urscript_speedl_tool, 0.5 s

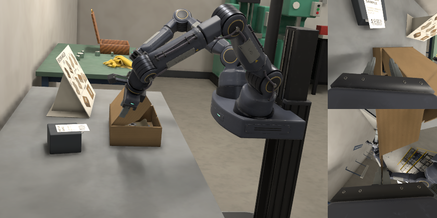R -60 321 1729, 16 -4 -99, 80 59 11, 2. L -112 427 1402, -32 79 53, -1 -56 83, 40. Base. Camera 1392, 2 28 96, 100 -8 0

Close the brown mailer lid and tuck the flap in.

speedl(in_tool([0.006, 0.079, 0.000, -0.02, -0.01, -0.43]), a=5) # right
rq_move(255) # right
speedl(in_tool([0.059, 0.026, 0.215, -0.30, -0.16, -0.04]), a=5) # left
rq_move(163) # left
set_base([0.000, 0.000, 0.000])
